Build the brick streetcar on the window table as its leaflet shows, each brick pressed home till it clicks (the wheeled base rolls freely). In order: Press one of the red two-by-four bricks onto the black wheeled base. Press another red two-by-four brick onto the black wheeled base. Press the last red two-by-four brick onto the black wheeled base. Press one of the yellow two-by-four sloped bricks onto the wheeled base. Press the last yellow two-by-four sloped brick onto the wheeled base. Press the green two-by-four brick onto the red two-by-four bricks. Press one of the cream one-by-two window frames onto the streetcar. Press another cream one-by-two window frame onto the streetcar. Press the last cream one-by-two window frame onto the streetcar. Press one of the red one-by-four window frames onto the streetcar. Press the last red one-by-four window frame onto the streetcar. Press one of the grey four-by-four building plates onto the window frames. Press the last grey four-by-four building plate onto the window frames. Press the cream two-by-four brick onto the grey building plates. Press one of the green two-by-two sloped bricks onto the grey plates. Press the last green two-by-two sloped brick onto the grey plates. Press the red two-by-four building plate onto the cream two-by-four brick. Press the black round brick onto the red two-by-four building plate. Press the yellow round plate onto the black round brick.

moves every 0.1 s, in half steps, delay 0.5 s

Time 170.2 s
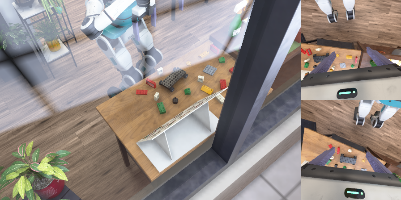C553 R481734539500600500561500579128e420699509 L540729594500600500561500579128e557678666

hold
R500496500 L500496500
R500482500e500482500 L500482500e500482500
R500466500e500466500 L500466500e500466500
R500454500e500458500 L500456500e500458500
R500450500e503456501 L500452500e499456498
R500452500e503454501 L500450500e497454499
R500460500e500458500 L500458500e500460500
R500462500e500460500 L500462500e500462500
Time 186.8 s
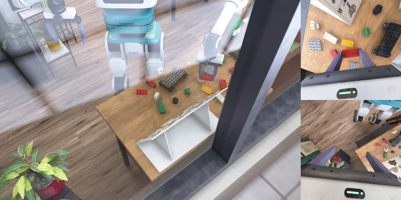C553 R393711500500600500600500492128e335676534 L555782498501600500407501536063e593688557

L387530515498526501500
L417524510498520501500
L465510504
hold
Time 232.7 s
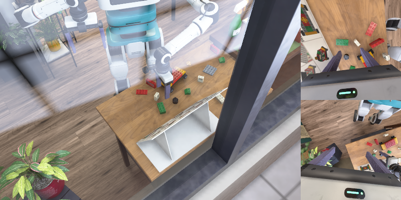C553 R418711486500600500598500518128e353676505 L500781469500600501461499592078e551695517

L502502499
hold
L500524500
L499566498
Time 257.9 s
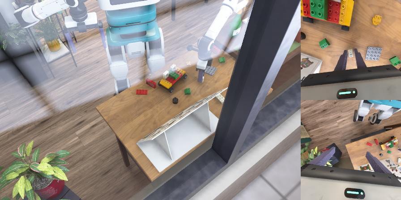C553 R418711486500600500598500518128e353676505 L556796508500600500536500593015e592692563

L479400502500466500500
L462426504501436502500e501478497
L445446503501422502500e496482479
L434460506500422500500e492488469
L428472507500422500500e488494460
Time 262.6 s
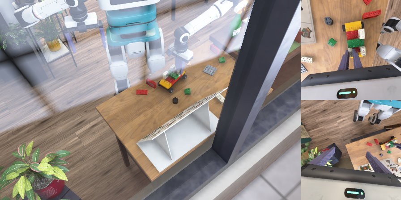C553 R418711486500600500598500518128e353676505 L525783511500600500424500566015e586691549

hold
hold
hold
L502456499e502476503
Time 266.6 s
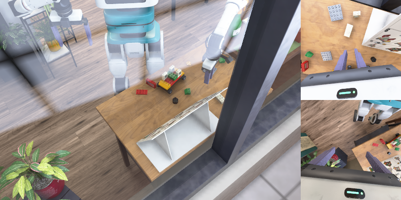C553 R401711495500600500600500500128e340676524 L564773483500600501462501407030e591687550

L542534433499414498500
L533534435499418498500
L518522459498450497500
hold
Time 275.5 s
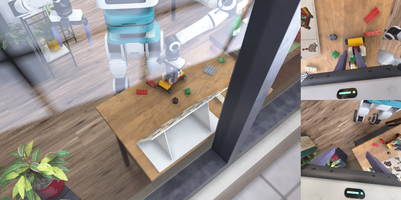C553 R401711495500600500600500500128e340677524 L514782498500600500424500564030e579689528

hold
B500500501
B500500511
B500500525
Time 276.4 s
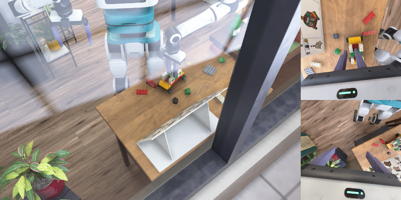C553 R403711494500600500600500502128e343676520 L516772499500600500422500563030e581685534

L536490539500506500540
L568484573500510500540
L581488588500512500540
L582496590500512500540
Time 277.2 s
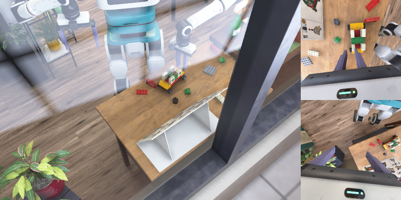C553 R410711490500600500600500509128e347676514 L532770514500600499421500561038e593686561

L582520590502512499500e449502643
L581524588502512499500e439496625
L581530588502512499500
L579534586502512499500
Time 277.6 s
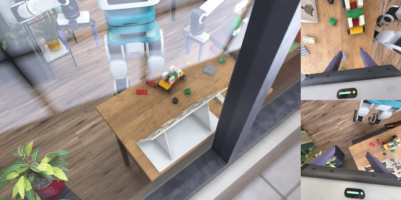C553 R410711490500600500600500509128e347676514 L551771533499600499428500569070e595687597

L577544583502512499500e452480558
L569548574502512499500e465492538
L543530546
hold
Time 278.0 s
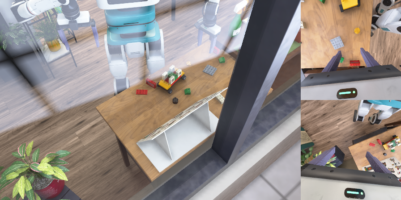C553 R410711490500600500600500509128e347676514 L569776553499600499435500576078e582686626

L500500500
hold
hold
hold
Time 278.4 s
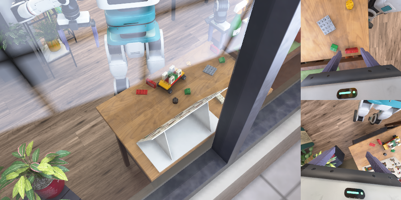C553 R410711490500600500600500509128e347676514 L585785570499600500441500581078e574684636

L499540498
Re500500500 L499576498e527522472
L501564497e521524477
L502536499
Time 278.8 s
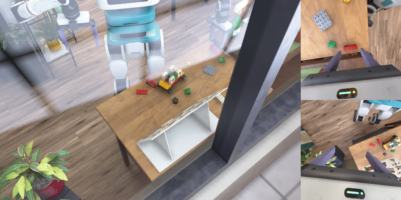C553 R410711490500600500600500509128e347676514 L586786570500600500441500581078e575684636

L500516500
hold
hold
hold
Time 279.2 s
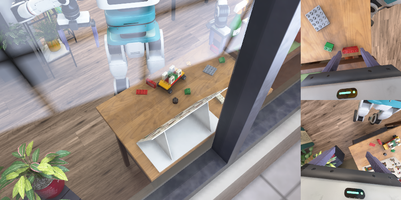C553 R410711490500600500600500509128e347676514 L585797570500600500442499581078e579687631

L500500500500502500475
hold
hold
hold
hold
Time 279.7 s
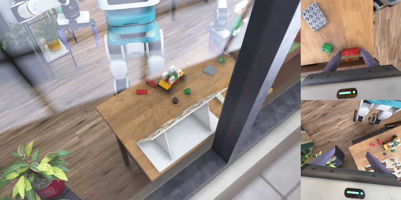C553 R410711490500600500600500509128e347676514 L585799570500600500441500581078e579688630

hold
hold
hold
L500446500
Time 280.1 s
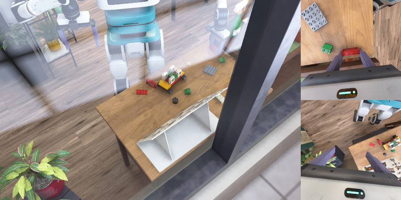C553 R410711490500600500600500509128e347677514 L585799570500600500442500582063e580688630

Re500498500 L497398495500498500500e465470538
L482404469500496500500e486488514
L468430437500492500500e521504474
L452450421500492500500e544512451
L438462419500492500500e552512437
L429472422500492500500e555512420
L426478425501492502500e554516408
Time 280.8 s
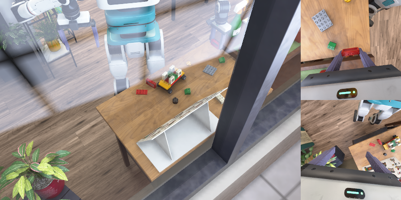C553 R409711490500600500600500509128e347676514 L584783567500600499441501581063e576684635

L423484429499490503500
L420488431498490501500
L417490433498492501500
L415494434498492501500
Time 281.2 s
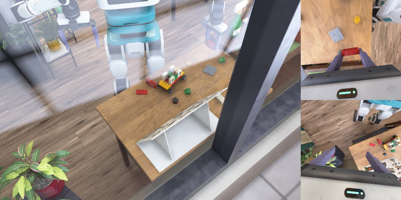C553 R410711490500600500600500509128e347676514 L571774550501600500436501577063e586686620

L413500438498490501500
L409506443498490501500
L406512450498490501500e479494357
L410516459499492503500e465498372
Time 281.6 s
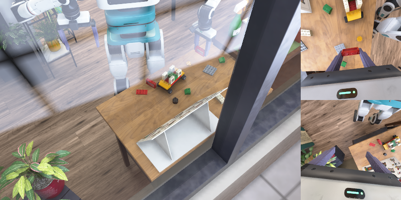C553 R410711490500600500600500509128e347676514 L552771535501600500431500572063e595688594

L444512477
hold
L500500500
hold
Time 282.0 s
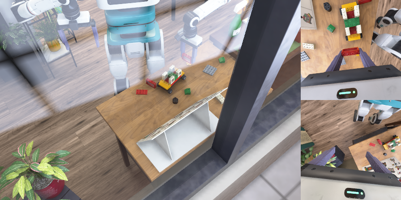C553 R410711490500600500600500509128e347676514 L532772522501600500425501567063e593687561

L500500500
hold
hold
hold
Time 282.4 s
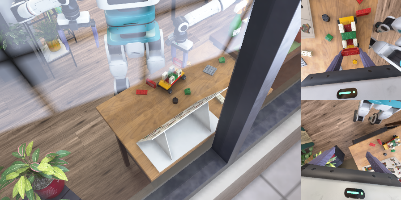C553 R410711490500600500600500509128e347676514 L525774520499600500424500565063e590687552

L501514502
L501532502
L500546500500502500500
L498552497
L498538497
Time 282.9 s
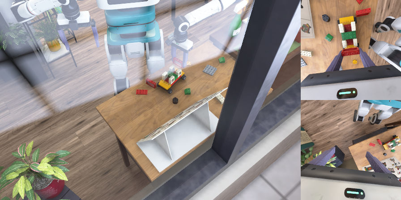C553 R410711490500600500600500509128e347676514 L525774520500600500424500565063e590687552

L498518497
L497506499
L497504502
hold
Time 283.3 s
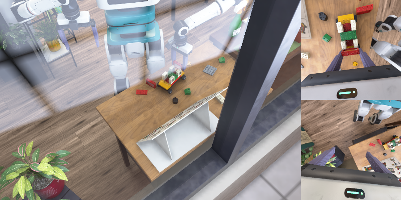C553 R410711490500600500600500509128e347676514 L525783520500600500425500566063e589691550

L498504504
L499510503
L501514502
L502518503502500499500
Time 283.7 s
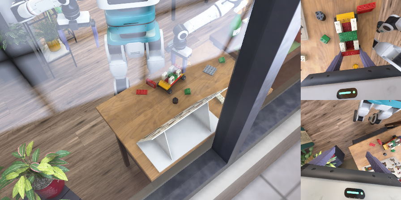C553 R410711490500600500600500509128e347676514 L524786519500600499425500566063e589692549

L502516503
L502516503
hold
L503510505
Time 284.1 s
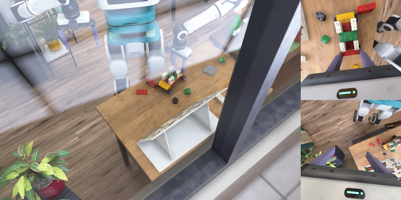C553 R410711490500600500600500509128e347676514 L524786519500600499425500566063e589692549

L503504505
L502502503
hold
hold
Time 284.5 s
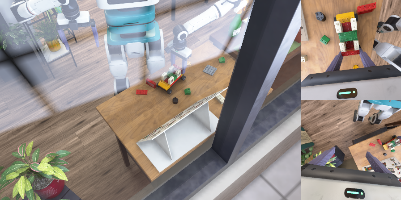C553 R410711490500600500600500509128e347676514 L524786519499600499425500566063e588693549

L501502502500500500515
hold
hold
L500500500
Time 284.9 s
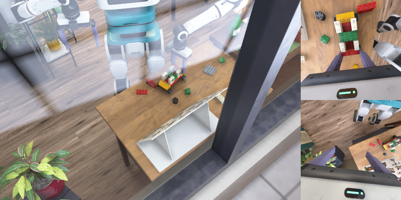C553 R410711490500600500600500509128e347676514 L524786519500600500425500566063e588693549

hold
hold
hold
hold
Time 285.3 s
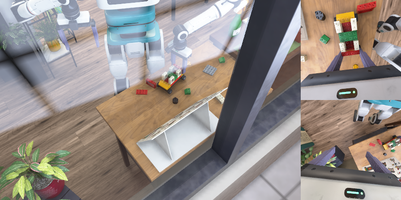C553 R410711490500600500600500509128e347676514 L524786519500600499425500566063e589693549

L500460500
L494422499500506500500
L471426488502534499500e491466472
L445448475502564499500e468470430
L427474467502576499500e451482412
L420494467500578500500e440494410
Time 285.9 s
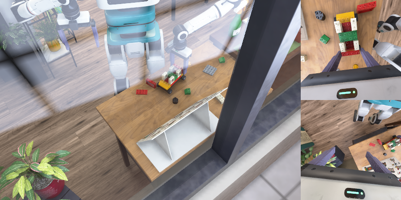C553 R410711490500600500600500509128e347676514 L524785520500600500425500566078e589691550

L420508467500580500500e434502416
L421520468500580500500e431510426
L424532469500578500500e432514435
L428542468498578501500e432520445
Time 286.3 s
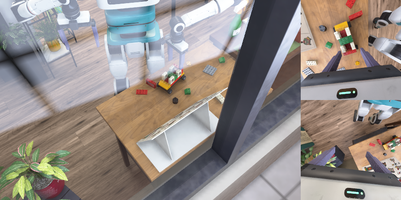C553 R410711490500600500600500509128e347676514 L516771516500600500451500587078e583685538

L438554472500578500500e436524454
L448558477501572502500e443526466
L471538488499544503500
L491512497498514501500
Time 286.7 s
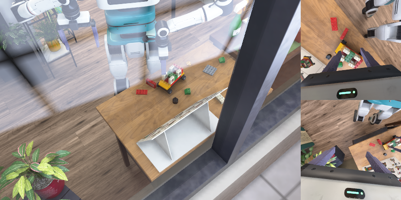C553 R410711490500600500600500509128e347676514 L498774509501600500510500600078e566687521

L500500500498502501500
hold
L502504499
L502520499
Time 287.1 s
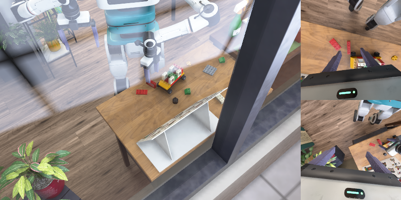C553 R410711490500600500600500509128e347676514 L485785504501600501561499580078e554692513

L500538500
L500538500
L500530500
L501516502
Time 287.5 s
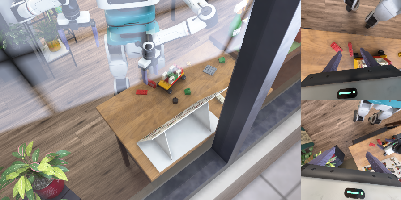C553 R410711490500600500600500509128e347676514 L485786504500600500563500578078e554692513

hold
L502500499
hold
L500500500500500500460
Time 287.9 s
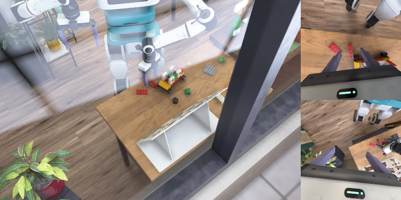C553 R410711490500600500600500509128e347676514 L485793503500600500563500578078e553697513

L500500500500500500460
L500500500500500500460
hold
L500500500500500500460
L500500500500500500468
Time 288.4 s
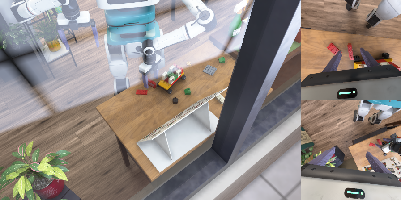C553 R410711490500600500600500509128e347676514 L485794504500600500563500578078e553697514

hold
hold
hold
hold
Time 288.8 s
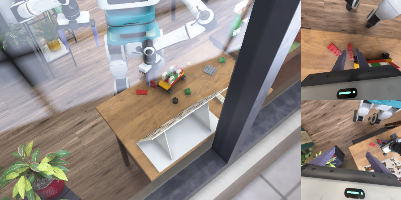C553 R410711490500600500600500509128e347676514 L485794504500600500563500578038e553697514

hold
hold
L493496500
L488484501
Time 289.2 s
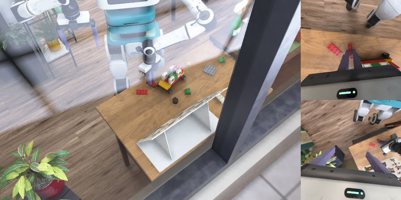C553 R410711490500600500600500509128e347676514 L485794504500600500563500578015e553697513

L493442500
L500400500
L517394496
L533410492502502499500
L555432485
L572454478502502499500
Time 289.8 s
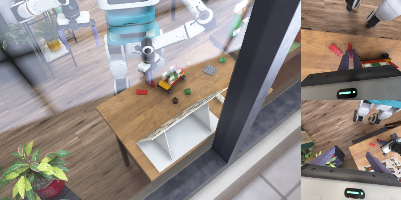C553 R410711490500600500600500509128e347676514 L483788504500600500563500578015e553694513

L578490477e556486544
L575520479500502500500
L546520486
L516508494
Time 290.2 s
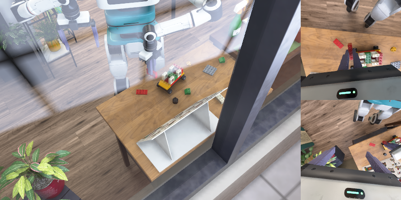C553 R410711490500600500600500509128e347676514 L490768501500600500563500577015e562683518

hold
hold
hold
hold
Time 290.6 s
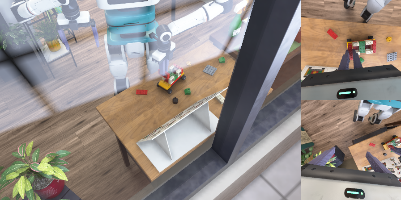C553 R410711490500600500600500509128e347676514 L505769497499600500564501576015e572682526

hold
L497514499
L496530498
L499546498
L503552501
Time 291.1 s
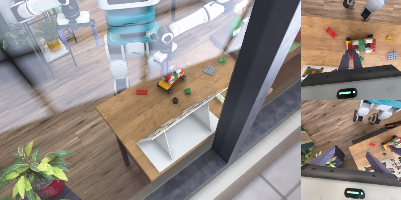C553 R410711490500600500600500509128e347676514 L505769497500600500564500576015e572682526

L504540502
L502520503
L499508503
L497502502
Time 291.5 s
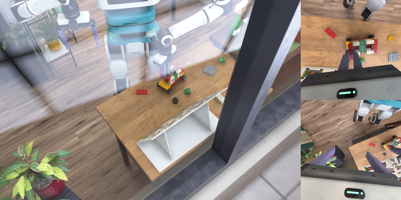C553 R410711490500600500600500509128e347676514 L505775496500600500565500576015e571685525

hold
L498504504
L499510503
L501516502
